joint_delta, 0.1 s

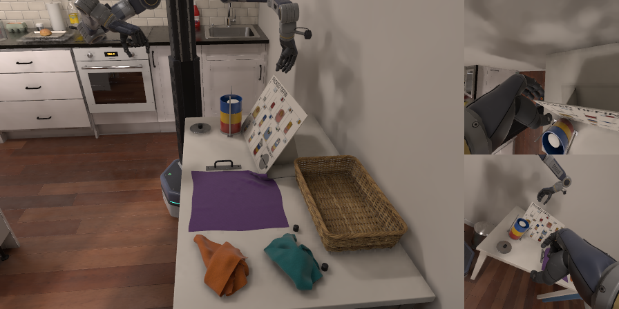R joints 86 67 -61 93 111 -95 -56, 399 -342 1240, 8 19 -98, 42 89 21, 38, tips 15 10 124, 15 84 126, 6 44 74, -10 40 66, -21 39 59. L joints 16 91 -98 36 91 -106 125, 599 214 1154, -8 -39 -92, 36 -87 33, 48, tips 15 -16 124, 21 -78 125, 4 -78 125, -12 -79 121, -28 -81 109. Torso joints 779. Base. Camera 1719 -556 1604, -75 36 -55, 43 90 0

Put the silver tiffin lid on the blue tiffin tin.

R500501500500500500500499t500500500i500500500m500500500r500500499l500500500 L533506498580477537477498t500500500i500501500m500500500r500501500l500500500 B500500500
